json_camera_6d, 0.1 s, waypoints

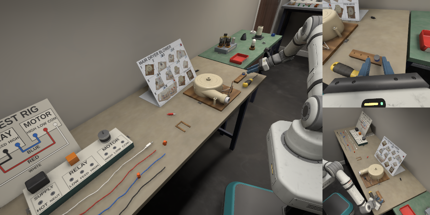R 613 -258 1244, -71 28 65, 38 -61 69, 33. Base. Camera 701, -8 -76 -64
{"arm": {"position": [0.613, -0.258, 1.244], "rotation": [-0.589, -0.738, -0.329, 0.384, -0.614, 0.690], "gripper": 0.033}, "base": [0.000, 0.000, 0.000]}

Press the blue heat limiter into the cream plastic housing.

{"arm": {"position": [0.613, -0.258, 1.243], "rotation": [-0.591, -0.736, -0.331, 0.382, -0.617, 0.688], "gripper": 0.033}, "base": [0.000, 0.000, -0.001]}
